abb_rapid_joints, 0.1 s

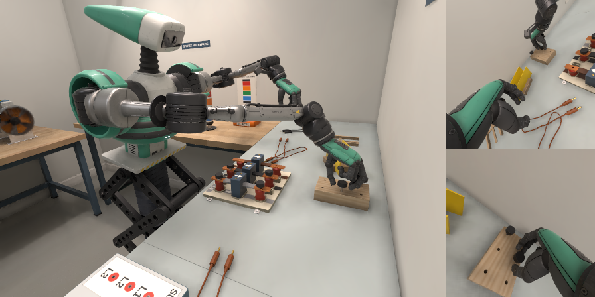R joints 99 -1 -100 49 63 -60 60, 695 47 863, 0 -2 -100, 100 -1 0, 32, tips 14 24 124, 24 70 125, 6 70 125, -10 40 66, -22 40 59. L joints 112 93 -88 122 90 -65 11, 462 332 992, 0 0 -100, -94 34 0, 32, tips 15 -24 125, 23 -70 125, 6 -70 125, -10 -40 66, -22 -39 59. Torso joints 199. Base. Camera 701 -630 1216, -47 81 -36, 88 48 -6
T_ROB_R: MoveAbsJ [99.1,-0.6,-100.0,48.5,63.1,-60.5,60.4], vmax, fine, tool0;
T_ROB_R: g_MoveTo 31.8;
T_ROB_R: Set_thumb [14.5,23.5,124.0];
T_ROB_R: Set_index [23.7,70.5,125.4];
T_ROB_R: Set_middle [5.8,70.3,125.2];
T_ROB_R: Set_ring [-9.6,40.4,65.9];
T_ROB_R: Set_little [-21.6,39.5,59.5];
T_ROB_L: MoveAbsJ [111.9,92.8,-88.0,121.8,90.2,-65.5,10.7], vmax, fine, tool0;
T_ROB_L: g_MoveTo 31.5;
T_ROB_L: Set_thumb [14.6,-23.7,124.6];
T_ROB_L: Set_index [23.4,-70.5,125.4];
T_ROB_L: Set_middle [6.4,-70.0,125.4];
T_ROB_L: Set_ring [-9.6,-39.9,65.9];
T_ROB_L: Set_little [-21.5,-38.9,59.3];
Set_torso [199.3];
Set_base [0.0,0.0,0.0];

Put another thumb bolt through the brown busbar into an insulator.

T_ROB_R: MoveAbsJ [99.1,-0.7,-100.0,48.5,63.2,-60.5,60.3], vmax, fine, tool0;
T_ROB_R: g_MoveTo 28.9;
T_ROB_R: Set_thumb [15.5,25.6,124.0];
T_ROB_R: Set_index [23.7,67.5,125.4];
T_ROB_R: Set_middle [5.8,67.3,125.2];
T_ROB_R: Set_ring [-9.6,40.3,65.6];
T_ROB_R: Set_little [-21.5,39.5,59.5];
T_ROB_L: g_MoveTo 31.0;
T_ROB_L: Set_thumb [14.7,-23.8,124.7];
T_ROB_L: Set_index [23.4,-69.7,125.6];
T_ROB_L: Set_middle [6.5,-69.9,125.5];
T_ROB_L: Set_ring [-9.6,-39.9,66.0];
T_ROB_L: Set_little [-21.4,-39.5,59.4];
